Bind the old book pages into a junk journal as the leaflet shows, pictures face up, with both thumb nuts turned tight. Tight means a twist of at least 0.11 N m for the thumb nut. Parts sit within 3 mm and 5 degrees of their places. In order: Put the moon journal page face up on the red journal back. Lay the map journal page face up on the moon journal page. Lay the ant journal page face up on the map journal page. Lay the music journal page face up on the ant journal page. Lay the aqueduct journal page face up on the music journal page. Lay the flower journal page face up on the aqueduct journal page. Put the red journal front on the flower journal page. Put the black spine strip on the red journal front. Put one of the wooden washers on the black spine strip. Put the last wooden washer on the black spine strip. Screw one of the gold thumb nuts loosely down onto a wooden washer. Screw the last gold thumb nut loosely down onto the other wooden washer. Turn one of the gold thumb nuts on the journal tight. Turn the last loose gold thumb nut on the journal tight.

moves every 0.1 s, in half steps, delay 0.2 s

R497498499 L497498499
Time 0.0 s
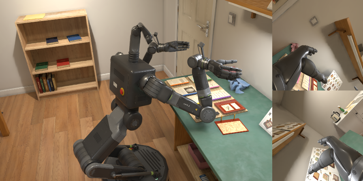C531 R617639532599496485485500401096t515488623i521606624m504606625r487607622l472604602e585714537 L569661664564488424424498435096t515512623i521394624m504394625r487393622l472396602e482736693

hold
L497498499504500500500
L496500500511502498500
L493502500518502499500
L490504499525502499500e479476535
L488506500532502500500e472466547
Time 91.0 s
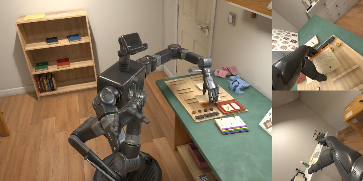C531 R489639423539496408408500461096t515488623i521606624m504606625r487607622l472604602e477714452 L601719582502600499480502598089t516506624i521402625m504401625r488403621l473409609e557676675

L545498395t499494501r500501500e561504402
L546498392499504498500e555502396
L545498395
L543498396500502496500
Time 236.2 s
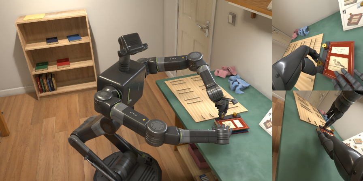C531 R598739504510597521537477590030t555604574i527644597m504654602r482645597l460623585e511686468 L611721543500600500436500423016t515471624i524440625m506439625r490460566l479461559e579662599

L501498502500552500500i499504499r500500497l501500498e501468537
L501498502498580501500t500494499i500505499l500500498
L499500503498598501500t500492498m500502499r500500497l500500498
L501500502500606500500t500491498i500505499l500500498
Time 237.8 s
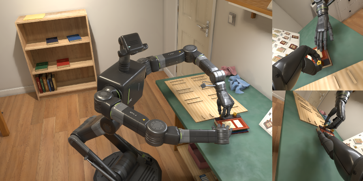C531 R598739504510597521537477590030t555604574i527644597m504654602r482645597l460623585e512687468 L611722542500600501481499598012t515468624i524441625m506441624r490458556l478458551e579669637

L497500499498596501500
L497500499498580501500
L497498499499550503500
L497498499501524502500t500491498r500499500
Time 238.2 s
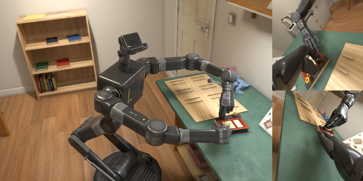C531 R598739504510597521537477590030t555604574i527644597m504654602r482645597l460623585e512686468 L611722542500600500536500593012t515468624i524441625m506441624r490458556l478458551e581677628

Rm500477520 Lt500496499i499503499m500502499
Lt501500500i500499500m500499500r500501500
L499500498500500500500t500501500r500501500
Rm500477519 Lt500501500i500498500m500498500
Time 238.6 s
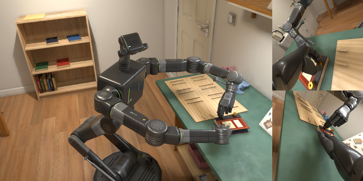C531 R598739504510597521537477590030t555604574i527644597m504654602r482645597l460623585e511686468 L611722542500600500556500583014t515469624i524441625m506440624r490457556l478458551e582678622

Rm500478519 Lt500502500i500498500m500497500
L498498501t500503500i500496500m500496500
Rm500477518 Lt500505500i500493500m500494501r500501502l500501501
Rm500478518 Lt500504500r500501506l501502505
Rm500477518 Lt500502500l500501504
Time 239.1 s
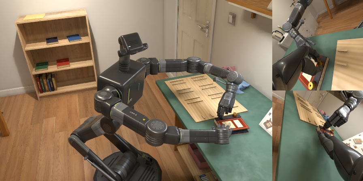C531 R598738504510597521537477590030t555604574i527644597m504654602r482645597l460623585e511686468 L611722542500600500556500583021t515472624i524437625m506437624r490458556l478458551e582678622

Lm500498500l500501503
Rm500477519 L499500498500486500500r500500502l500500502
Rm500477519 L500500500500464500500r500500502
Rm500476519 L500500500502436499500r500500502e493490560
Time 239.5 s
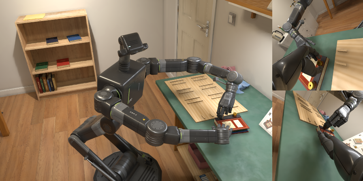C531 R598739504510597521537477590030t555604574i527644597m504653602r482645597l460623585e512686468 L611722542500600500556500583028t515475624i524432625m506432625r490459562l478460555e582678622

L501498502500414500500r500500502l500500502
Rm500476520 L500496500500406500500r500500502
Rm500477519 L498496501498408501500
L498496497499412498500l501500501e491466533
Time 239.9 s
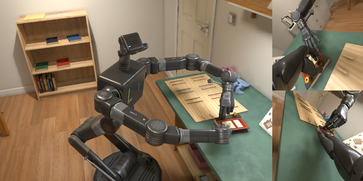C531 R598738504510597521537477590029t555604574i527644597m504653602r482645597l460623585e512686468 L611722542500600501520499598028t515475624i524432625m506432625r490459564l478460557e580677632

L499498498500414500500
Rm500476520 L499498498500414500500
L498500501500410500500l500501501
L499498498500404500500
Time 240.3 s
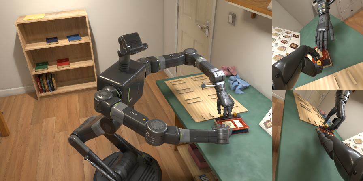C531 R598738504510597521537477590030t555604574i527644597m504653602r482645597l460623585e512686468 L611722543500600501452499588028t515475624i524432625m506432625r490459566l479460559e579670639

Rm500477520 L499498498500398500500
L499498498500394500500
L500498500502392499500
L500498500502390499500e508496403
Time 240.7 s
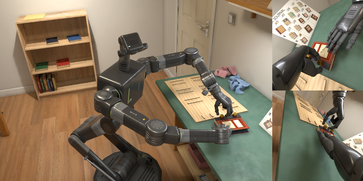C531 R598738504510597521537477590030t555604574i527644597m504654602r482645597l460623585e512686468 L611722543499600500408499539028t515475624i524432625m506432625r490459566l479461560e581668630

L498498501502390499500
L498498501503390501500e496498398
Rm500477519 L496500500503400501500e489480407
L496498500503418501500e486468420
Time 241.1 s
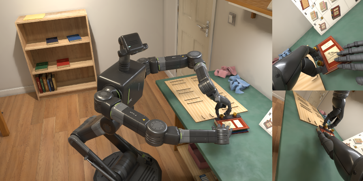C531 R598739504510597521537477590030t555604574i527644597m504654602r482645597l460623585e512687468 L611722543500600499403500474028t515475624i524432625m506432625r490459566l478461560e582668616

L497498502501444502500e488470447
Rm500477519 L498498501501472502500
hold
hold
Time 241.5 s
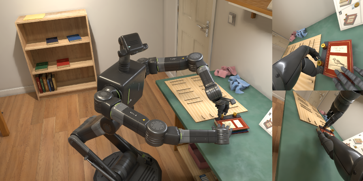C531 R598738504510597521537477590030t555604574i527644597m504653602r482645597l460623585e512686468 L611722543500600500435500424028t515475624i524432625m506432625r490459566l478461560e580663600

Lt500498500i500502500m500501500
Lt500492500i500507500m500507500
Lt500499500i500501500m501500500
Lt500494499i500502500m500502500r500500499l500499499
